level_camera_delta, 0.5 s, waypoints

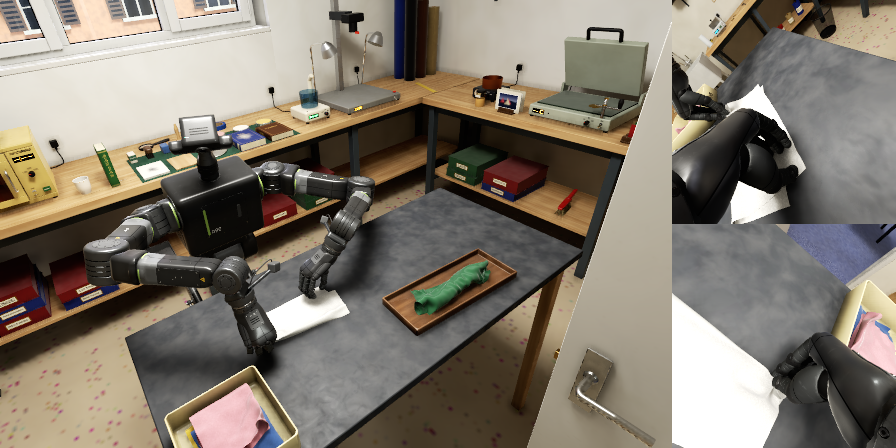R -240 792 696, -13 94 31, 56 33 -76, 0, tips 19 44 124, 23 54 127, 8 49 126, -12 47 121, -27 49 109. L -124 808 905, -1 100 -3, 89 3 46, 25, tips 15 -27 124, 21 -67 125, 4 -66 125, -13 -66 121, -28 -69 109. Base. Camera 823, -4 54 84, 100 8 0

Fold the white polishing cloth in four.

R500500500500500500500t500532483i495475488m497489493l500500500 L500503500500500500482t501483496i499511498m500509498r500510500l500510500 B500500500
